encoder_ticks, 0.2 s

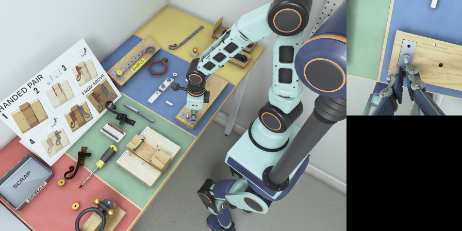R joints 4 9 23 141 -7 31 -10, 309 93 43, -1 0 -100, 57 -82 0, 8. Torso joints 362. Base. Camera -68 633 1045, 37 -41 -83, -74 -67 -1
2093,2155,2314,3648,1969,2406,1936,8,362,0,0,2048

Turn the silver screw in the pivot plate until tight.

2034,2152,2261,3647,1980,2403,2251,0,362,0,0,2048
